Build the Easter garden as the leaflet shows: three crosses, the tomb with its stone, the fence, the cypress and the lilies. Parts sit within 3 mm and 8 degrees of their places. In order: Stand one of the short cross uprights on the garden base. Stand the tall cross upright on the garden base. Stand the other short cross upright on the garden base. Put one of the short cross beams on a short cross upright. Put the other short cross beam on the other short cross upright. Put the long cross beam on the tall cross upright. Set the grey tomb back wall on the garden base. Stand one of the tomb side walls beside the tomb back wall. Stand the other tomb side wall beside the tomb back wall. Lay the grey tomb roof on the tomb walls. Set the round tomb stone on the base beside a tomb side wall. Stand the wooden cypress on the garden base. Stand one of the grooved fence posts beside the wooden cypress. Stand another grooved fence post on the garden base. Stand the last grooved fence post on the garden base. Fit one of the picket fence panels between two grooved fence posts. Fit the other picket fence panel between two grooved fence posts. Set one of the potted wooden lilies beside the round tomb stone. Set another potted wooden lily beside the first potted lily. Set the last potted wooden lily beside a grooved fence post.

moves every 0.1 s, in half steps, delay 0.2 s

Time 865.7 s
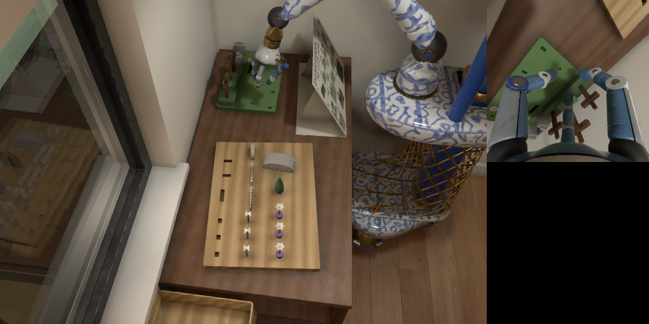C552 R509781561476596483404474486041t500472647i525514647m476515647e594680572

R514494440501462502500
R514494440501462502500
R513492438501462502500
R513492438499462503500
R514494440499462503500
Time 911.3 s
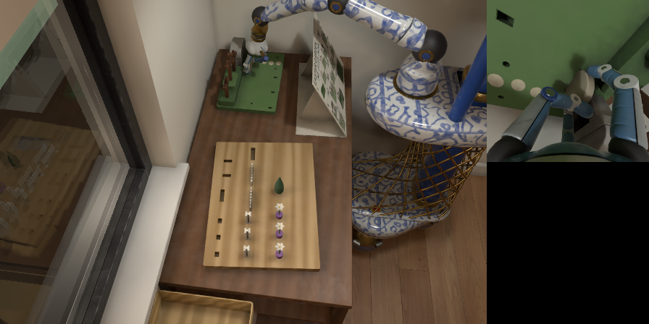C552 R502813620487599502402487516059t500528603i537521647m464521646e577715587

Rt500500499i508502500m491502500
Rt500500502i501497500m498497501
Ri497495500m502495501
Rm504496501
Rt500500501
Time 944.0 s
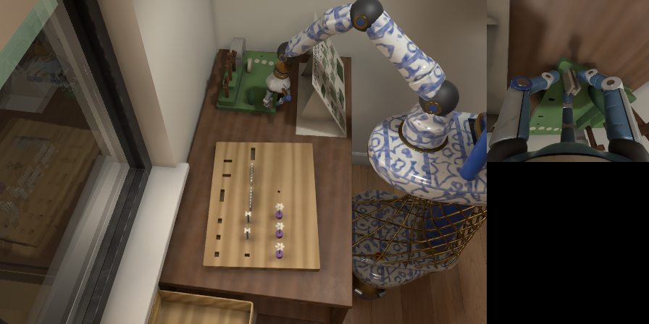C552 R519807562480598506404480519032t500476647i521512647m479512647e584691530

R499458487
R495472474
R492486449
R488494425500498500500
R484498405499496498500
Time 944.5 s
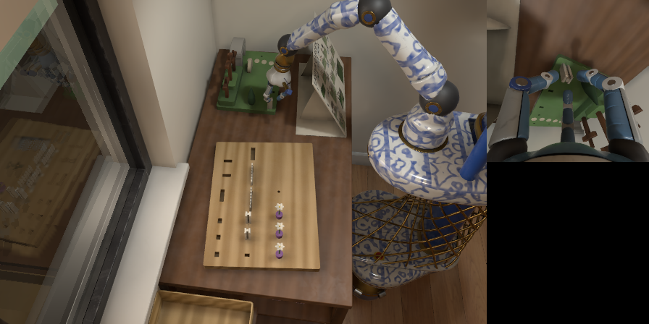C552 R519797558480598506404479519033t500475647i521512647m479512647e588685526

R482498397
R481498393499496498500
R481498393
R483500392499496498500
R483498392
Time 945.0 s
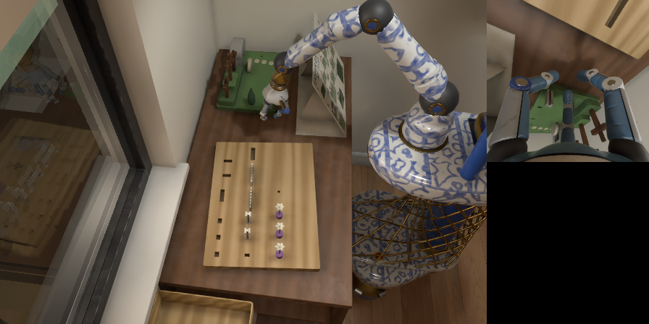C552 R515797532481598505403480516033t500475647i521512647m479512647e585681513

R481498393497496499500
R482498395
R482498395499496498500
R481498393
R483498392499498498500
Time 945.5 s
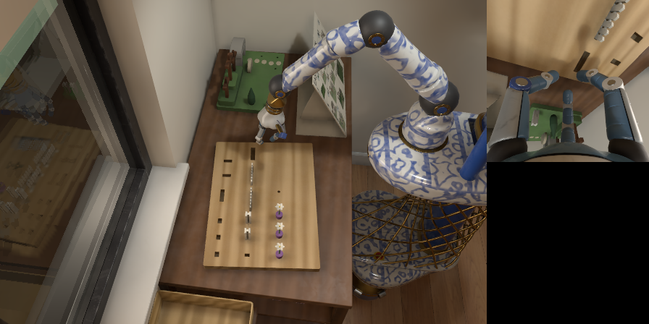C552 R510796503482598504403481513033t500475647i521512647m479512647e583680498

R482498395497496499500
R482498395
R482498395500496500500
R483498392500496500500
R484498394
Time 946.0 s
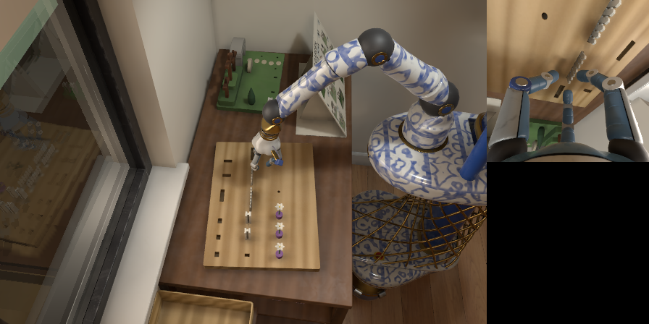C552 R506796475483599502402483511033t500475647i521512647m479512647e580684484

R482496395497496499500
R481498393
R481498393500496500500
R481498393500496500500
R482498395
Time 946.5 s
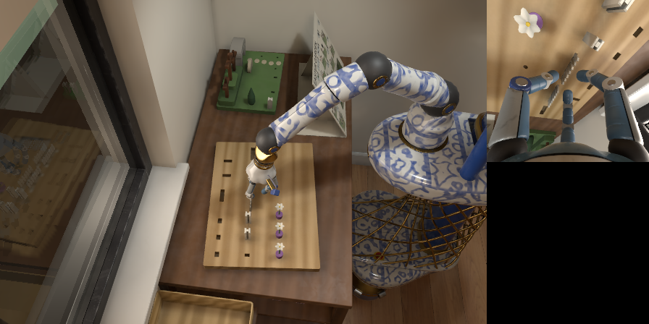C552 R501796446484599502402484508033t500475647i521512647m479512647e578691470

R482498401498498501500
R486500415498496501500
R489504433
R492512460
R497516482
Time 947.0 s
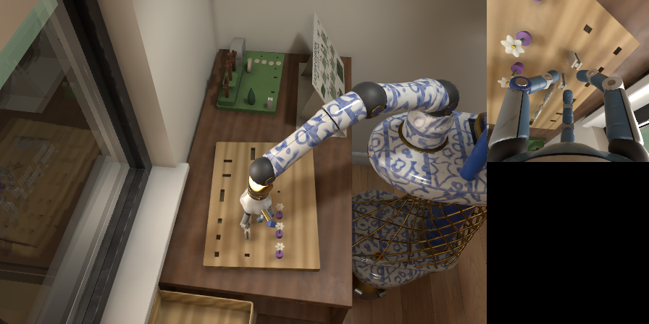C552 R497795421485599501401485505033t500475647i521512647m479512647e575704457

R498510496
R500504500
hold
hold
hold
R499512503499498498500
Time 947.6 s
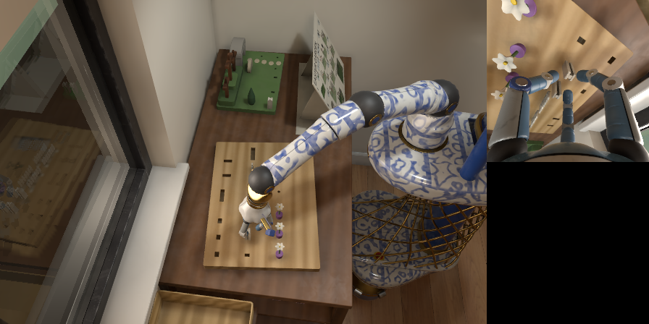C552 R496798417485599501401485505033t500475647i521512647m479512647e574710454

R499526503
R499536503
R500540500
R500534500
R500522500
R501510502
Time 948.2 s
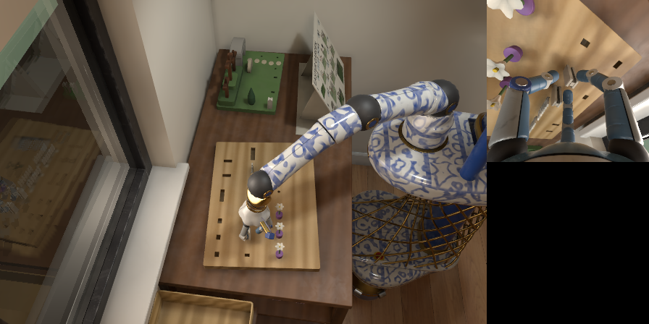C552 R496805417486599500401486504033t500475647i521512647m479512647e572714454

hold
hold
hold
Rt500511500i492496500m507496501
hold
Ri492495500m508496500
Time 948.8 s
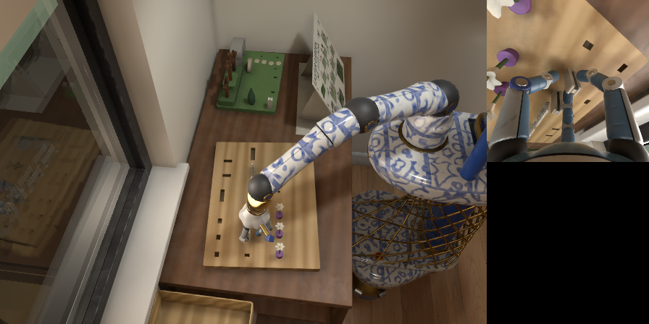C552 R496808417485599500401485504033t500475647i521512647m479512647e572715453

Rm506497499
Ri493497498m508496497
Ri490496497m511494496
Ri488497495m513494495
Ri486497494m514495494
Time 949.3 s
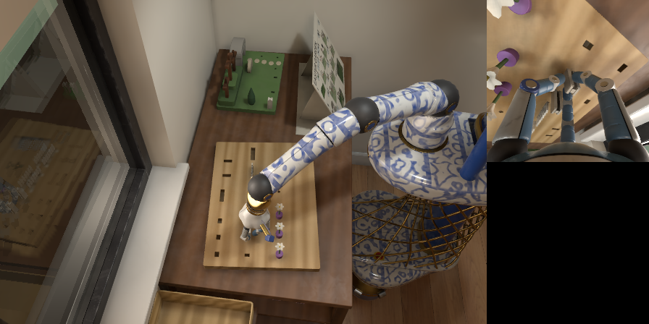C552 R496808417485599500401485504016t500486647i515507648m485508648e572715453

Ri485499494m516497493
Ri485501493m517500493
hold
hold
R500488500
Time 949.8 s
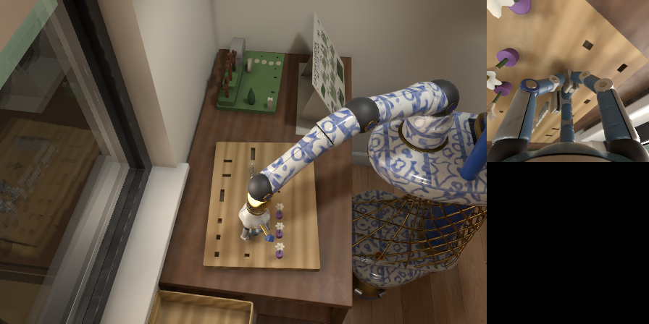C552 R496808417485599500401485504013t500486647i514506648m486505648e572715453

R500474500
R502464506
R504456514
R506442534
R511434556
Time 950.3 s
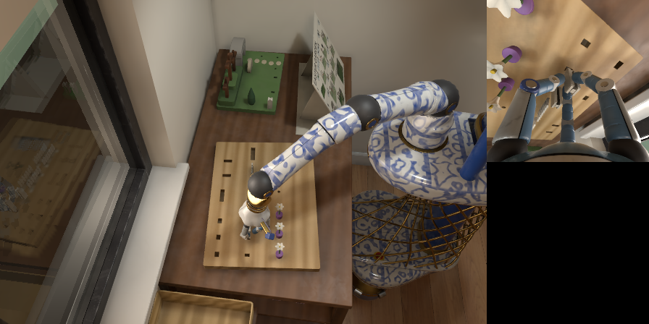C552 R496804417485599500401485504014t500486647i514508647m487507648e572712454

R514438579501502497500
R517452593501502497500
R518472603
R518488610502504499500
R519498611
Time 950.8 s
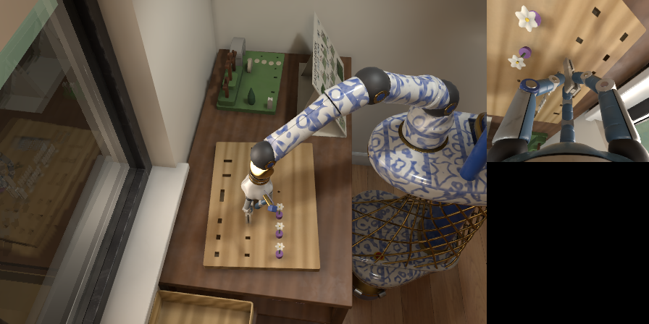C552 R499789433485599500401485505014t500486647i514508647m487507648e577695464

R519500611
R519500611499502498500
R519500611499504498500
R519500611
R519500611502502499500
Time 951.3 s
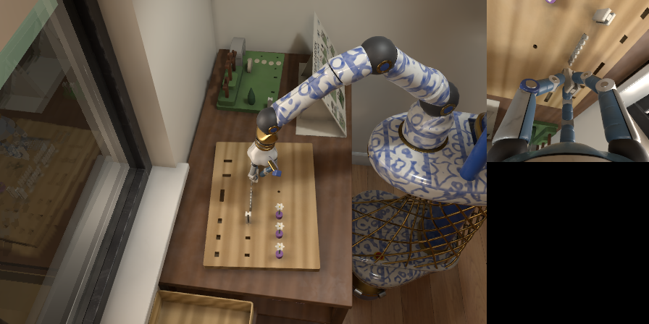C552 R504788463485599501401485507014t500486647i514508647m487507648e581684478

R519500611502502499500
R519500611
R519498611500502500500
R519500611500504500500
R518500610
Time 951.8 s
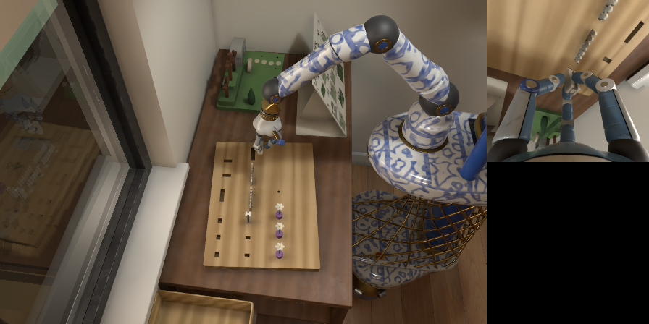C552 R508788493486599501401485509014t500486647i514508647m487507648e584679492

R518498610501502497500
R519498611501502497500
R519500611502504499500
R519500611
R519498611
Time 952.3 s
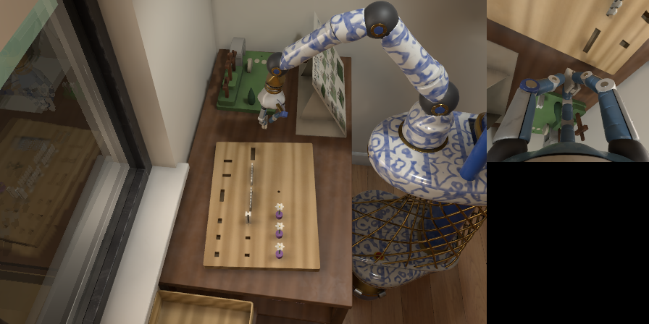C552 R513788522486599502402486511014t500486647i514508647m487507648e586678506

R519500611500502500500
R518500610501504502500
R518506610
R518512610
R518530605500502500500
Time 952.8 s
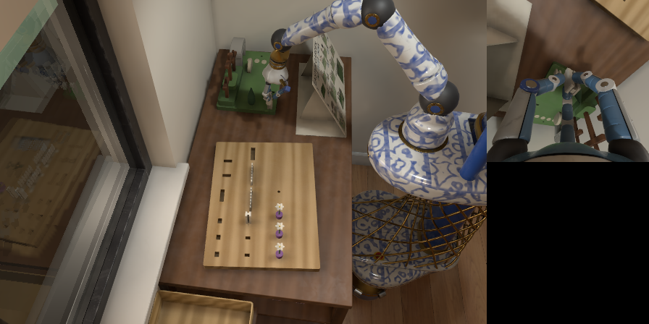C552 R518788552486599502402486513014t500486647i514508648m487507648e588682520

R517544597
R513550583502502499500
R511546567503502501500
R506536541
R503526518
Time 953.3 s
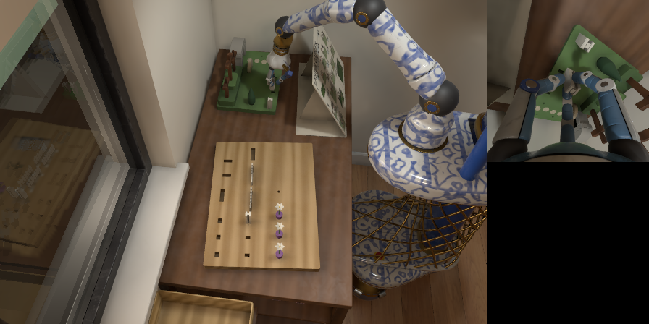C552 R522796579487599502402487515014t500486647i514508648m487507648e587693535

R500516506
hold
R500500500
hold
hold
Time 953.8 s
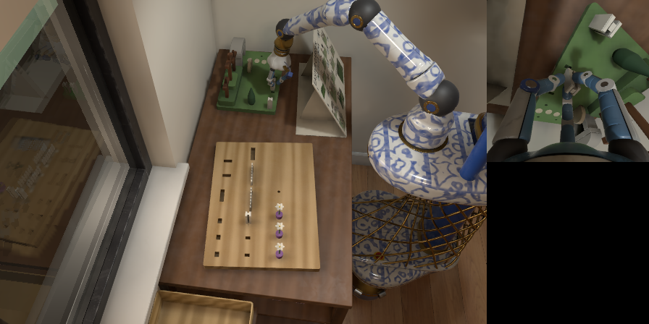C552 R523802584486599503402486515014t500486647i514508648m487507648e586698539

hold
R500500500499498498500
R499504498500496496500
R499506498500494496500
R501508497501494497500
R502508499
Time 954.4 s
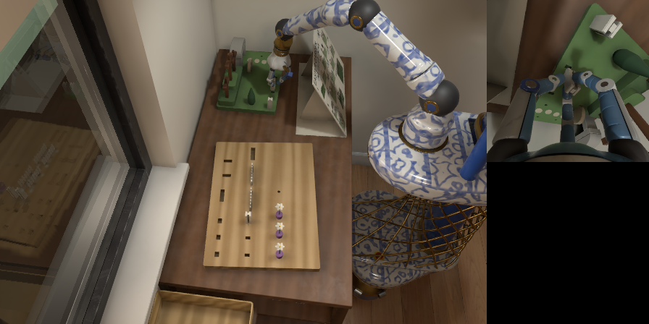C552 R523803584487599503402487514014t500486647i514508648m487507648e585698539

R500508500
R500508500
R500508500
R500510500
R500510500
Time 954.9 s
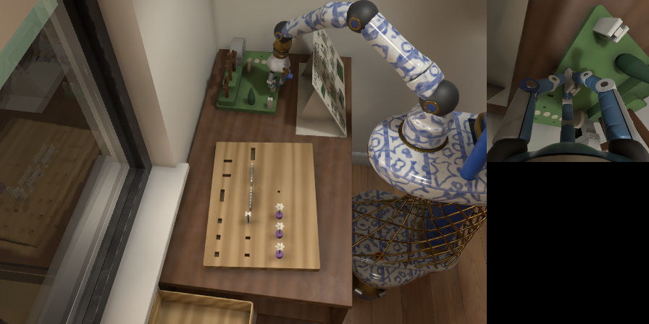C552 R523805584489599503401488511014t500486647i514508648m487507648e585699540

R500510500
R500508500
R500506500
hold
hold
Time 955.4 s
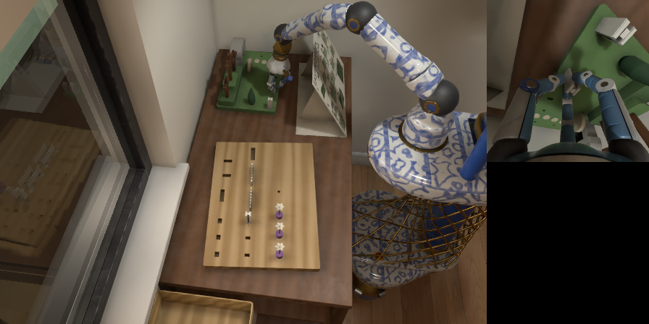C552 R523808584489599503401488511014t500486647i514508648m487507648e584701540

Ri498499499m501500499
Ri499500500
Rt500499500i500501500m500501500
Rt500498500i500501500m500501500
Rt500497500i501501500m499501500
Rt500497500i502501500m499501500
Rt500495500i504503499m495504499
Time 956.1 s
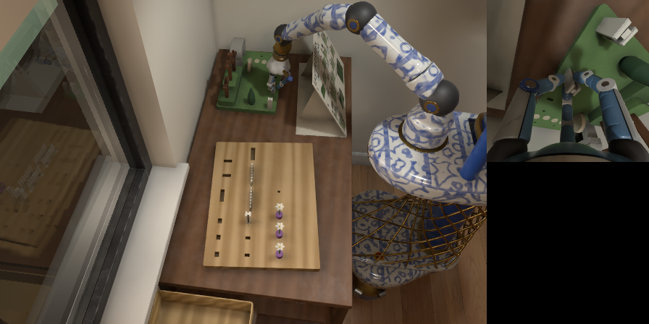C552 R523808584488599503401488511017t500485647i516509648m485507648e584701540

Rt500493500i505503499m494504499
R500500500t500495500i503502499m496503499
hold
Rm500501500
hold
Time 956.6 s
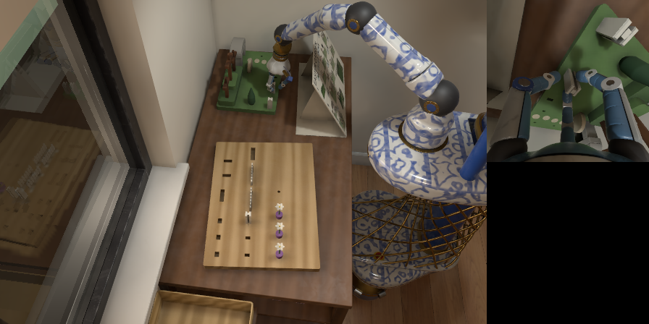C552 R523808584488599503401488511030t500478647i520511647m480511647e584701540

Ri499500500
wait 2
R501488497t500498500i501501500m499501500
R503476497
R503460497
R500452496
R497460484
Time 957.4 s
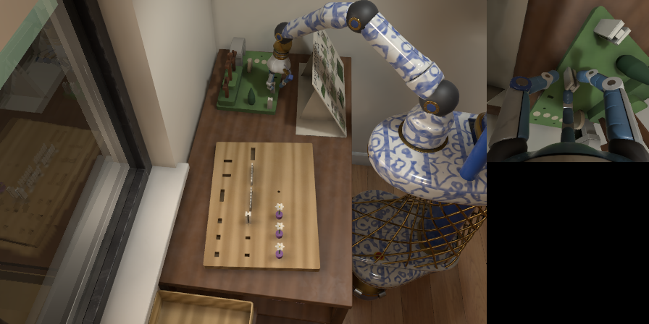C552 R523805584488599503401488511033t500475647i521512647m479512647e585699540

R494478466
R488490436500498500500
R482494412
R481496397
R481498393
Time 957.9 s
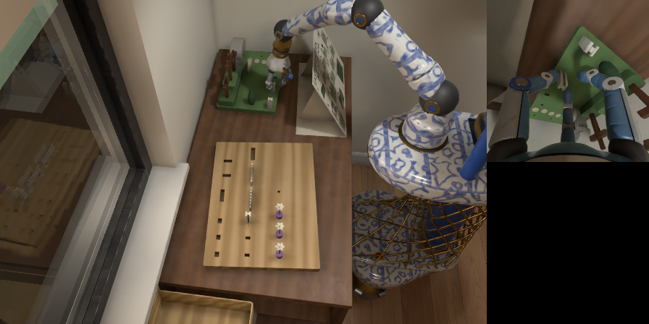C552 R521798574488599503401488510033t500475647i521512647m479513647e586692534

R480498391498498501500
R481498389
R481498389
R479498389499498498500
R480498391
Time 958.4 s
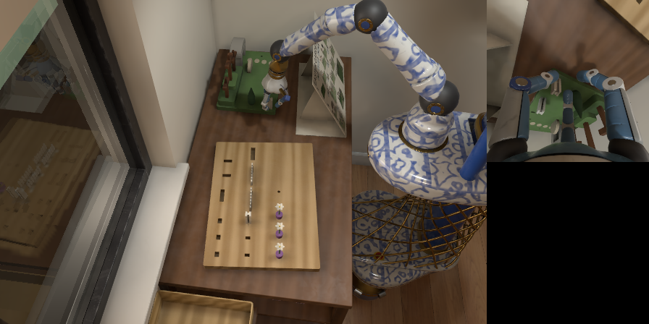C552 R516797545487599503401487509033t500475647i521512647m479513647e584685520

R480498391498498501500
R481498389
R479498389
R479498389500498500500
R480498391
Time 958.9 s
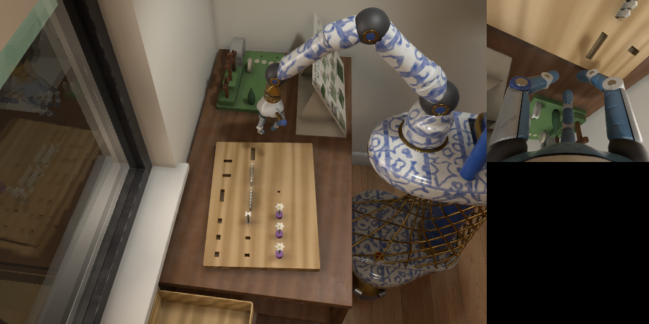C552 R511797515487599502401487508033t500475647i521512647m479513647e582683504

R480498391498498501500
R480498391
R480496391499498503500
R479496389
R481498389
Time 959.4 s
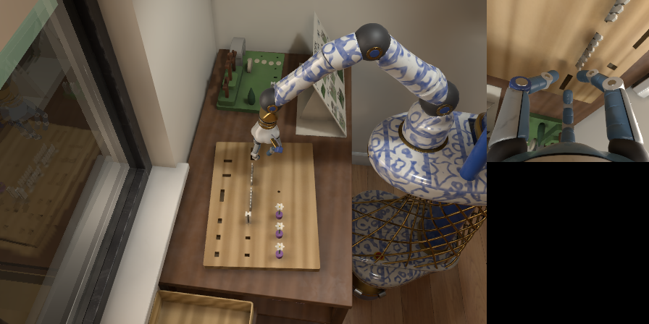C552 R506796486487599502401487507033t500475647i521512647m479513647e579684490

R481498389500498500500
R480496391
R480496391499498503500
R480498391
R482498395498498501500
